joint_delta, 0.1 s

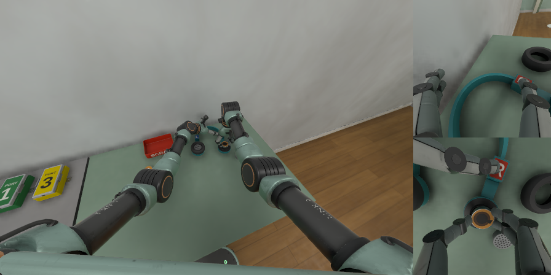R joints 53 -16 41 -10 -95 72, 644 -75 851, 0 0 -100, 51 -86 0, 31, tips 0 -25 144, 12 23 146, -12 23 147. L joints 43 -11 42 35 -38 25, 773 5 858, 67 -53 -52, -69 -70 -18, 126, tips 0 75 145, 12 -74 147, -12 -74 147. Torso joints 701. Base. Camera 133 4 1461, 67 3 -74, 5 -100 0

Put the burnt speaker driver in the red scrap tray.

R500500503500496500486t500532485i500472488m500471488 L499499495494505492500t500500500 B500500500
